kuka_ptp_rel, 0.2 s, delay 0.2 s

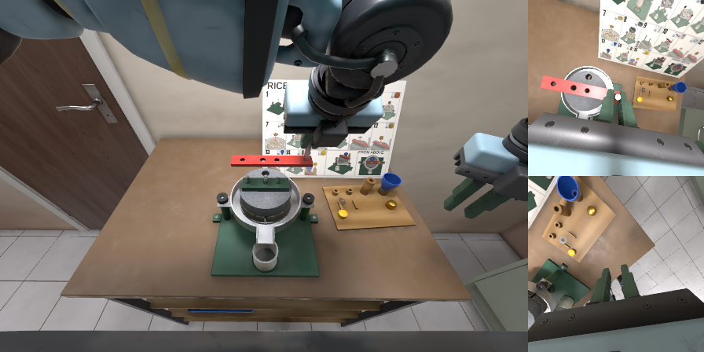R joints 140 75 -97 127 -75 100 85, 367 -345 202, 0 -1 -100, -53 -85 1, 20. L joints 148 0 -97 96 -85 82 94, 457 -83 275, 48 0 -88, -1 -100 0, 9. Torso joints 429. Base. Head 0 47. Camera 181 -1 478, 68 0 -73, 0 -100 0

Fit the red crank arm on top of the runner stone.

R: PTP_REL {A1 0.00, A2 0.06, A3 -0.01, A4 0.00, A5 -0.01, A6 0.00, A7 -0.05}
L: PTP_REL {A1 -0.05, A2 -0.02, A3 -0.05, A4 0.18, A5 -0.08, A6 -0.05, A7 0.20}
L: GRIP(0.0)
